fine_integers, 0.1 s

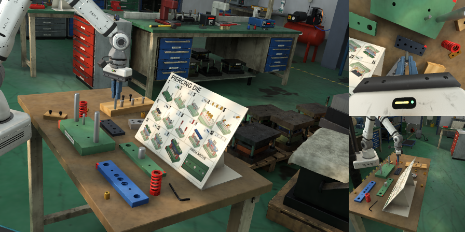R 326 -382 154, 0 0 -100, 23 97 0, 9. Base. Camera -962 -976 652, 90 24 -37, 30 -95 11
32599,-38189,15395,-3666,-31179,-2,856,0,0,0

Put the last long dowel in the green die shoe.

27502,-38052,14470,-1500,-31331,25,43,15,0,1
